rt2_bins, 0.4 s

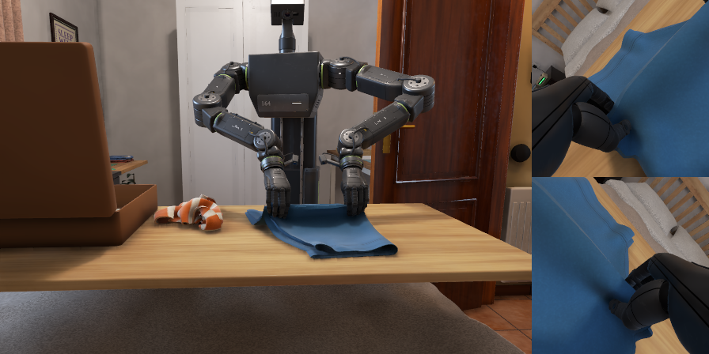R 562 100 850, 1 0 -100, 87 49 1, 3, tips 15 38 101, 14 55 105, 3 52 105, -11 50 103, -24 49 92. L 498 268 849, 1 0 -100, -98 -20 -1, 0, tips 16 -41 100, 13 -55 105, 3 -52 104, -10 -49 103, -23 -50 92. Base. Camera 1473 305 1090, -95 -26 -15, -26 96 0

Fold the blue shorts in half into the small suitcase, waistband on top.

0 129 128 155 128 130 127 255 128 128 128 128 128 128 128 128 128 128 128 128 128 128 128 129 129 155 129 130 127 255 128 128 128 128 129 128 128 128 128 128 128 128 128 128 128 128 128 128
